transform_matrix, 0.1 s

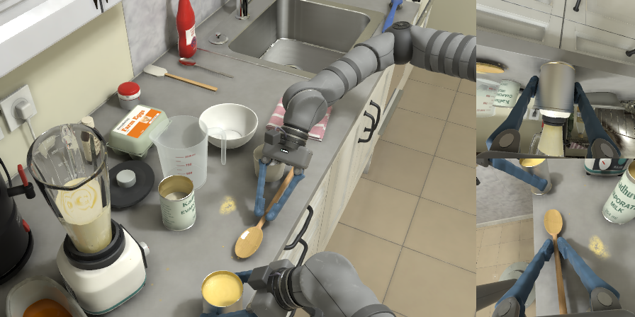R 606 -106 943, 30 64 -71, 91 -41 0, 9. L 681 119 950, 70 -24 -67, 33 94 0, 74. Camera 616 619 1763, 5 -74 -67, -100 -7 0
right matrix: 0.292 0.910 0.295 0.606 0.644 -0.415 0.643 -0.106 0.708 0.002 -0.707 0.943; gripper: 0.009
left matrix: -0.634 0.331 0.699 0.681 0.224 0.944 -0.243 0.119 -0.740 0.003 -0.672 0.950; gripper: 0.074

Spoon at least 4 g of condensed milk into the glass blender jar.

right matrix: 0.292 0.909 0.297 0.606 0.644 -0.416 0.642 -0.106 0.707 0.004 -0.707 0.930; gripper: 0.000
left matrix: -0.633 0.330 0.700 0.681 0.222 0.944 -0.244 0.119 -0.741 0.001 -0.671 0.950; gripper: 0.068
